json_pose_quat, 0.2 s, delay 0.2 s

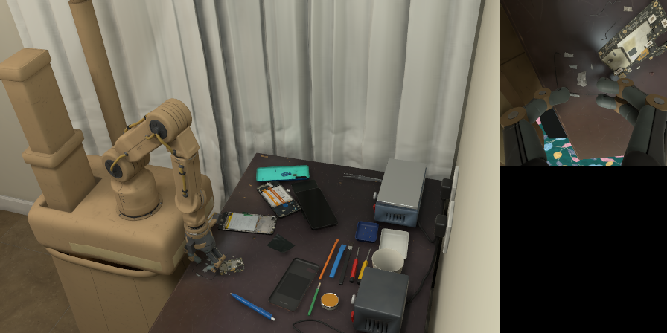R 242 -34 759, 0 0 -100, 99 -14 0, 26, tips 0 -21 108, 10 19 110, -10 19 109. Camera 775 -833 1788, -34 72 -61, 93 36 -9
{"arm": {"position": [0.242, -0.034, 0.759], "rotation": [0.000, 0.756, 0.654, 0.003], "gripper": 0.026, "thumb": [0.000, -0.021, 0.108], "index": [0.010, 0.019, 0.110], "middle": [-0.010, 0.019, 0.109]}}

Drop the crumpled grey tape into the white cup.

{"arm": {"position": [0.241, -0.031, 0.743], "index": [0.010, 0.020, 0.110], "middle": [-0.010, 0.020, 0.110]}}
